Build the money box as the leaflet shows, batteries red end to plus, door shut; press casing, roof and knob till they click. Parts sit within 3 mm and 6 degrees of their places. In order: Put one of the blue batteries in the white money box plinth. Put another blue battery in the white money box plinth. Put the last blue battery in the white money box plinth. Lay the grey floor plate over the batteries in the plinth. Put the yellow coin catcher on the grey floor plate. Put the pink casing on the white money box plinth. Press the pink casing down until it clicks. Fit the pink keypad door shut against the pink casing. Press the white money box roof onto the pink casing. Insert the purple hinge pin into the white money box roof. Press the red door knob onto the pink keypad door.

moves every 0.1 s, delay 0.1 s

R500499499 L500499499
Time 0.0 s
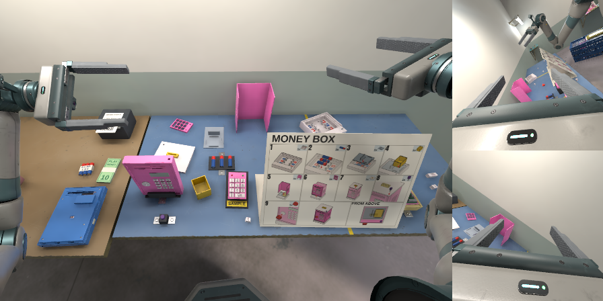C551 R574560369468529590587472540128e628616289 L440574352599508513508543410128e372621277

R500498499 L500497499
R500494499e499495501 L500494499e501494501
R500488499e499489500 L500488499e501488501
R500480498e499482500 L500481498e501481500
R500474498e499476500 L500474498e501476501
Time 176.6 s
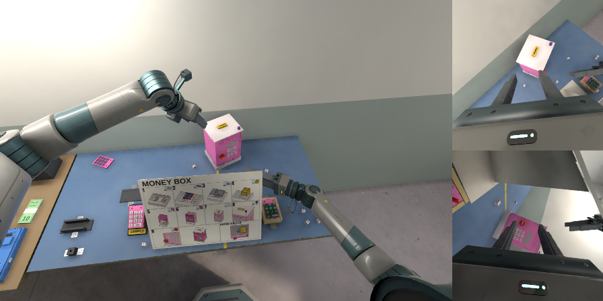C551 R519684368413513548478403486059e602647259 L471634392523585546588502452060e385587314

done
